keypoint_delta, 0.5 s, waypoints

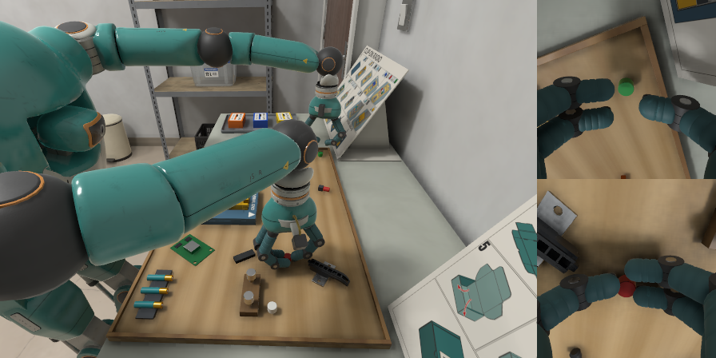R 30 412 368, 0 100 0, -98 0 -19, 6, tips 0 -14 130, 12 7 130, -12 12 131. L 154 382 792, 0 100 -1, 91 0 -42, 17, tips 0 18 129, 12 -16 131, -12 -17 130. Base. Camera 430, -1 54 84, 100 2 0

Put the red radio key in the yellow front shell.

R468469537497499501506499501t500501499i500500500m500498499 L500500500496499502504499498t500500500i500500500m500500499
